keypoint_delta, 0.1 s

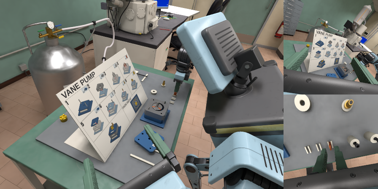R 247 522 734, 0 100 0, 40 0 92, 20. L -16 257 164, -40 16 90, 85 -32 43, 110. Base. Camera 588, 5 62 78, 100 -9 0

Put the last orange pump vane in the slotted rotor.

R500510498500499501500499501 L500500500 B500500500
